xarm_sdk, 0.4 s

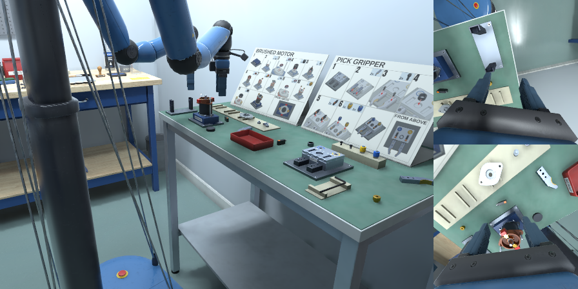R 504 -2 126, -1 0 -100, -58 -82 0, 70. L 540 240 107, 0 0 -100, 57 82 0, 62. Base. Camera -353 -926 380, 63 69 -36, 74 -67 1
right.set_servo_cartesian([504.3, -2.1, 125.9, 179.9, 0.3, -35.3])
right.set_gripper_position(637)
left.set_servo_cartesian([540.5, 240.2, 107.0, 180.0, -0.1, 145.5])
left.set_gripper_position(559)
base.move(0.0, 0.0, 0.0)

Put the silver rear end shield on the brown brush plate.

right.set_servo_cartesian([582.7, -36.5, 95.3, 179.9, -0.2, -57.9])
left.set_servo_cartesian([540.0, 240.1, 107.2, 180.0, -0.1, 145.5])
base.move(0.1, 0.0, 0.0)
